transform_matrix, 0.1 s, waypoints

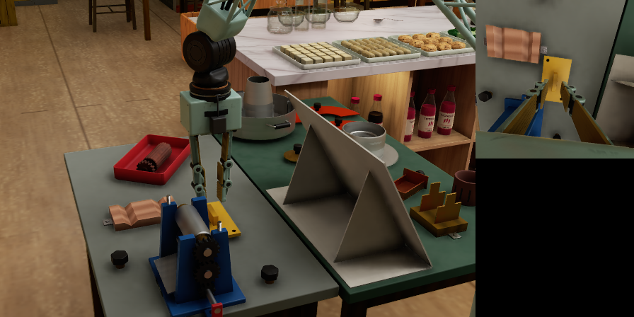R 445 -596 92, 0 1 -100, -100 -1 0, 34. Base. Camera 811 558 756, -32 -85 -43, -94 34 1
matrix: 0.007 -1.000 0.001 0.445 -1.000 -0.007 0.014 -0.596 -0.014 -0.001 -1.000 0.092; gripper: 0.034
base: 0.000 0.000 0.000

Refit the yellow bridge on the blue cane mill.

matrix: 0.008 -1.000 -0.003 0.446 -1.000 -0.008 0.004 -0.596 -0.004 0.003 -1.000 0.086
